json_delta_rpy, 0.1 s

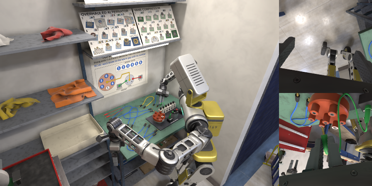R 218 -367 168, 15 75 -64, -92 -14 -37, 10. L 495 278 270, 0 0 -100, 0 -100 0, 110. Base. Camera 342 911 1043, 4 -86 -52, -100 -5 -1

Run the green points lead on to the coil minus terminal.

{"right": {"position": {"x": -15.0, "y": -2.5, "z": 3.3}, "rotation": {"roll": 3.0, "pitch": 2.6, "yaw": -4.4}, "grip": 0.00}}
